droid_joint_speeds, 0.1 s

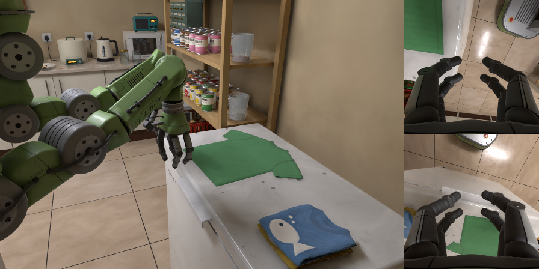R joints -39 6 83 23 120 148 47, 459 105 145, 1 0 -100, -37 93 0, 36, tips 18 -26 147, 18 26 147, -18 26 147, -18 -26 147. L joints 26 -13 90 37 115 153 107, 466 386 121, 0 0 -100, -96 -29 0, 36, tips 18 26 147, 18 -26 147, -18 -26 147, -18 25 147. Torso joints 708. Base. Camera 320 -625 560, 26 87 -42, 96 -29 1

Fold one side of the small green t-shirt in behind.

[-0.18, -0.25, 0.13, 0.08, -0.01, 0.04, -0.07, 0.71, 0.000, 0.000, 0.000, 0.000, 0.000, 0.000, 0.000, 0.000, 0.000, 0.000, 0.000, 0.000, -0.08, 0.12, -0.04, -0.14, 0.16, -0.11, -0.49, 0.71, 0.000, 0.000, 0.000, 0.000, 0.000, 0.000, 0.000, 0.000, 0.000, 0.000, 0.000, 0.000, 0.000, 0.000, 0.000, 0.00]
